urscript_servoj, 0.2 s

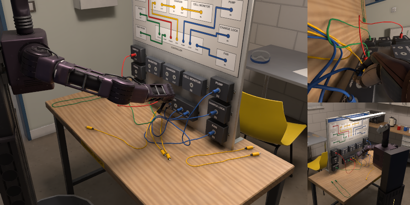R joints 71 32 -93 61 131 -36 -119, 631 -86 899, 60 15 -78, -25 97 0, 0, tips 13 34 103, 14 44 104, 5 36 59, -8 33 53, -17 33 48. Torso joints 715. Base. Camera 79 -1238 1568, 34 83 -45, 93 -38 0
servoj([1.2421, 0.5644, -1.6204, 1.0640, 2.2875, -0.6205, -2.0821])
rq_move(255)
set_thumb([0.013, 0.034, 0.103])
set_index([0.014, 0.044, 0.104])
set_middle([0.005, 0.036, 0.059])
set_ring([-0.008, 0.033, 0.053])
set_little([-0.017, 0.033, 0.048])
set_torso([0.715])
set_base([0.000, 0.000, 0.0000])

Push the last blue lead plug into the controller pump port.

servoj([1.2415, 0.5590, -1.6164, 1.0519, 2.2895, -0.6272, -2.0869])
set_thumb([0.014, 0.037, 0.102])
set_index([0.015, 0.041, 0.103])
set_middle([0.005, 0.036, 0.056])
set_ring([-0.008, 0.033, 0.051])
set_little([-0.017, 0.033, 0.047])
